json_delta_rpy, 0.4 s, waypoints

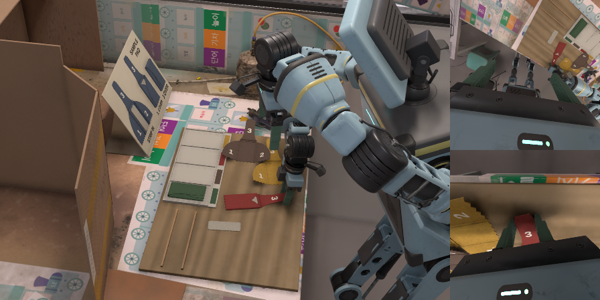R 276 -234 787, 13 0 -99, 6 100 1, 39. L 433 69 1326, 0 0 -100, 0 -100 0, 110. Base. Camera 735 1190 2251, -13 -75 -65, -99 16 3

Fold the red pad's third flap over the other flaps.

{"right": {"position": {"x": 1.6, "y": 0.1, "z": 8.8}, "rotation": {"roll": 0.3, "pitch": 6.3, "yaw": 0.0}, "grip": 0.31}, "left": {"position": {"x": 0.1, "y": 0.1, "z": -0.1}}, "base": {"forward": -0.1, "left": 0.0, "turn_left": 0.0}}
